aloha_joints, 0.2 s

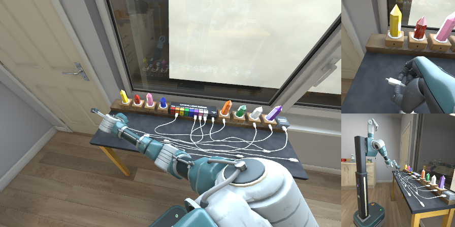R joints 36 -1 -29 67 -17 -71 101, 704 -33 68, 39 32 -86, 51 -86 -8, 1, tips 18 35 107, 19 57 108, 7 45 63, -10 43 56, -22 41 51. Torso joints 774. Base. Head -35 48. Camera 119 -46 694, 55 -38 -75, -57 -82 0
[0.624, -0.010, -0.510, 1.164, -0.294, -1.245, 1.760, 0.01, 0.018, 0.035, 0.107, 0.019, 0.057, 0.108, 0.007, 0.045, 0.063, -0.010, 0.043, 0.056, -0.022, 0.041, 0.051, 0.774, 0.000, 0.000, 0.000, -0.608, 0.839]

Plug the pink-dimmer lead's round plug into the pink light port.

[0.624, 0.022, -0.492, 1.226, -0.274, -1.355, 1.885, 0.00, 0.021, 0.058, 0.091, 0.023, 0.035, 0.091, 0.007, 0.045, 0.063, -0.010, 0.042, 0.056, -0.021, 0.041, 0.051, 0.775, 0.000, 0.000, 0.000, -0.608, 0.838]
